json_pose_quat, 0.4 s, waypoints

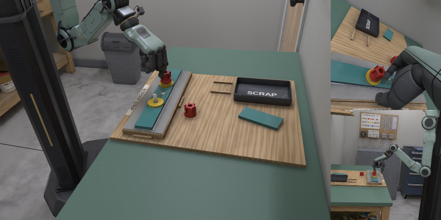R 371 -267 98, 0 1 -100, 67 -74 0, 23, tips 19 25 149, 20 84 149, 8 52 90, -13 49 80. Camera 328 -1161 555, 6 82 -57, 99 -13 -7
{"arm": {"position": [0.371, -0.267, 0.098], "rotation": [0.002, -0.932, -0.362, -0.002], "gripper": 0.023, "thumb": [0.019, 0.025, 0.149], "index": [0.020, 0.084, 0.149], "middle": [0.008, 0.052, 0.090], "ring": [-0.013, 0.049, 0.080]}}

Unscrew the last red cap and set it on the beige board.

{"arm": {"position": [0.404, -0.263, 0.099], "rotation": [0.002, -0.934, -0.356, -0.002], "gripper": 0.026, "thumb": [0.019, 0.026, 0.149], "index": [0.019, 0.088, 0.150], "middle": [0.007, 0.053, 0.089], "ring": [-0.013, 0.048, 0.079]}}
